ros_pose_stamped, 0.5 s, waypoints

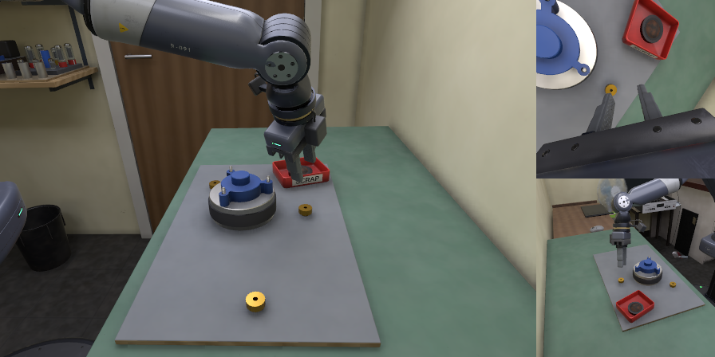R 711 -112 110, 28 31 -91, 73 54 41, 38. Camera 496 -613 365, 25 85 -46, 95 -30 -3
pose: {position: {x: 0.7107, y: -0.1123, z: 0.1096}, orientation: {x: 0.431, y: 0.877, z: 0.206, w: 0.056}}
gripper: {position: 0.0378}

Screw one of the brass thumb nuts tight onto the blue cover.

pose: {position: {x: 0.7147, y: -0.1198, z: 0.0516}, orientation: {x: 0.195, y: 0.981, z: 0.005, w: 0.006}}
